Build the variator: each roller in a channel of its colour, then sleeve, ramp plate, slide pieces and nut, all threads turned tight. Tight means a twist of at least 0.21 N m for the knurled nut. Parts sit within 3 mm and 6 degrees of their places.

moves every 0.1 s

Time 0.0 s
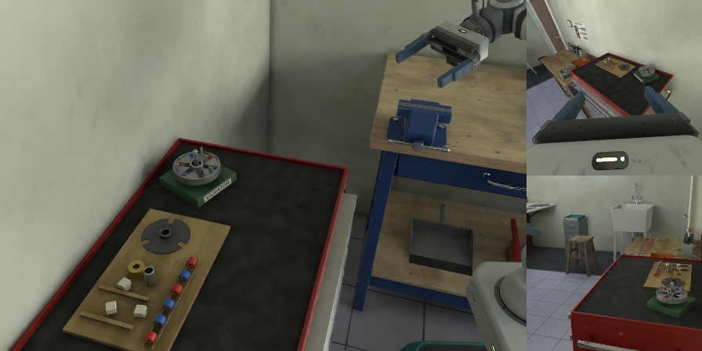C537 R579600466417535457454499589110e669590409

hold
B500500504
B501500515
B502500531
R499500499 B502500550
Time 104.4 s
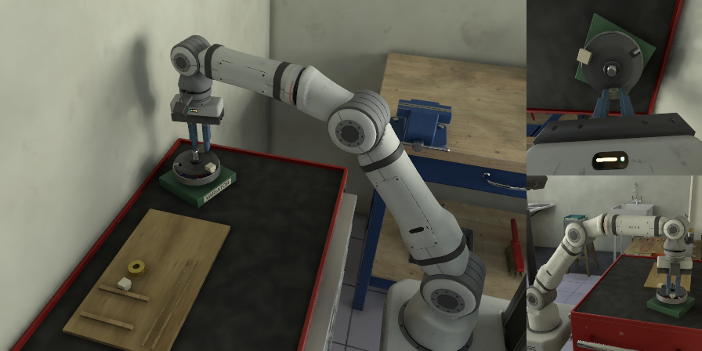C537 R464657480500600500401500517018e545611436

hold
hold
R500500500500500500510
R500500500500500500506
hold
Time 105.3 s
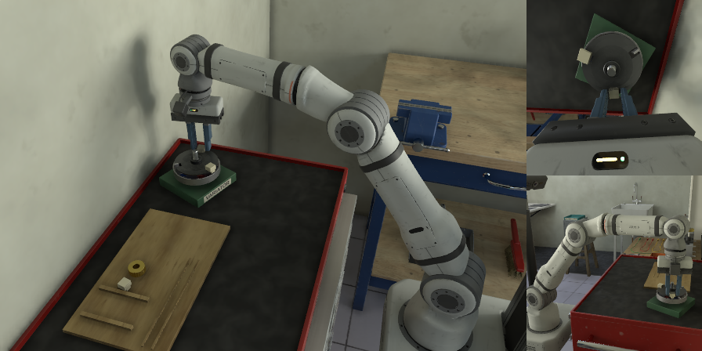C537 R464656480500600500401500517024e545611436

R497479488500495500500
R492474475500490500500
R488478462500486500500
R486487455500483500506
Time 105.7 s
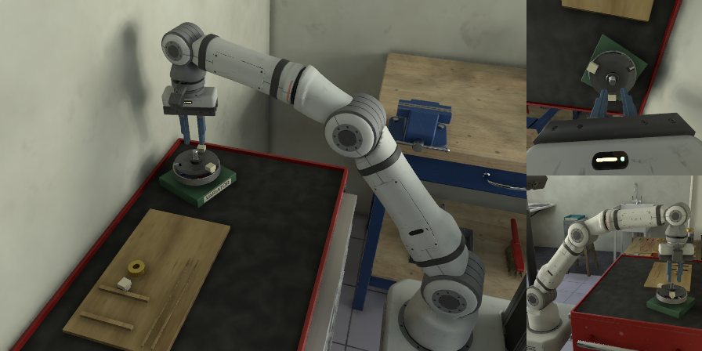C537 R462647473500600500400500507024e543611432

R486494451500481500500
R485498449500480500500
R485501450500480500500
R485504450499481500500
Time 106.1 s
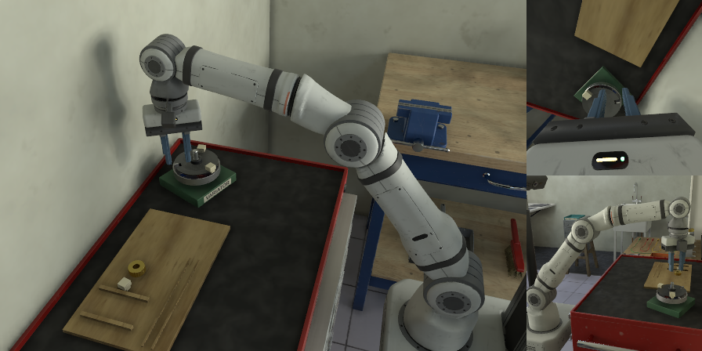C537 R456645452500600501402500479030e541610423

R486505450499481500500
R485506450500481500500
R485507450500481500500
R485509451499481500500
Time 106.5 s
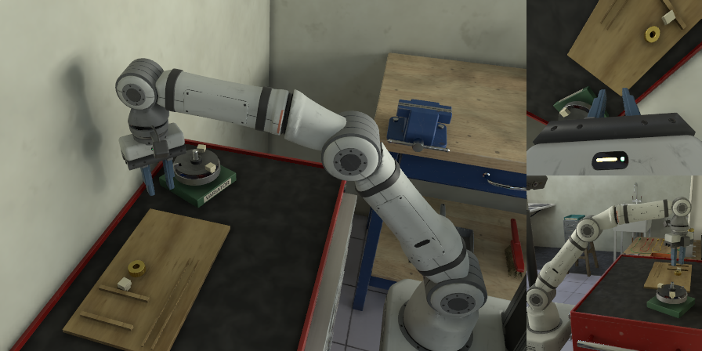C537 R448648428500600501413500450030e537611415

R485511452499481500500
R485512451500481500500
R485513451500481500500
R486515452500482500500
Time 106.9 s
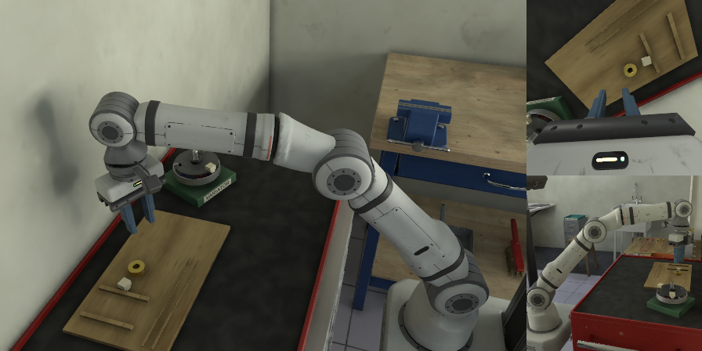C537 R443652410500600501428501430030e532615406

R487517456499483500500
R488518460499484500500
R491517471500488501500
R495516481500493501500
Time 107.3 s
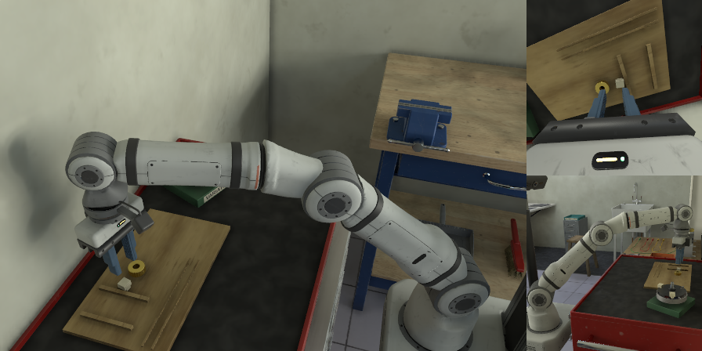C537 R436660391500600500449500414030e527620399

R498510491499497500500
R499505497
R499501500500500500500
hold
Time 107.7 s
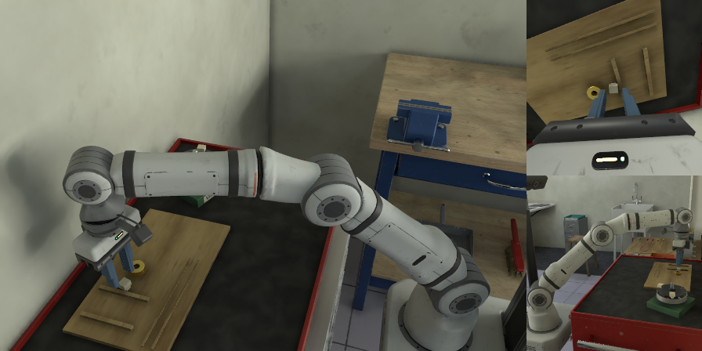C537 R436663389500600500451500413030e527621398

hold
hold
R501500500
hold
